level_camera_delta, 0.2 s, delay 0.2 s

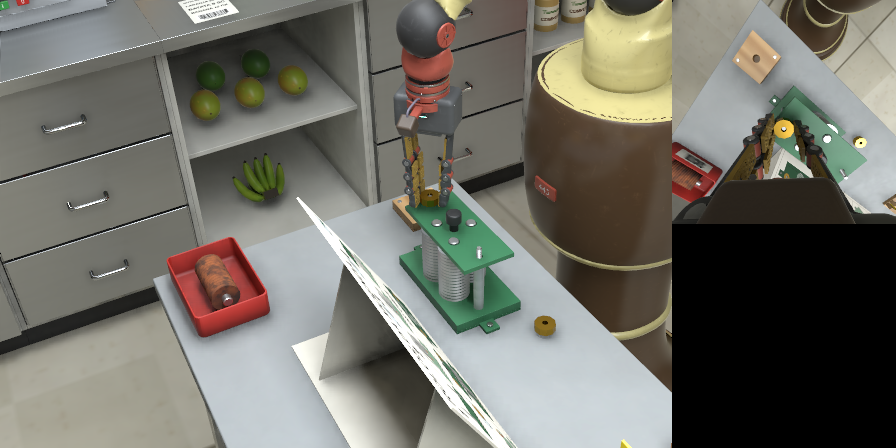R 75 825 1162, 0 100 0, 92 0 -39, 30. Base. Camera 968, -5 60 80, 100 9 0

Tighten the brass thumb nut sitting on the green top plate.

R501500499500398500514 B500500500
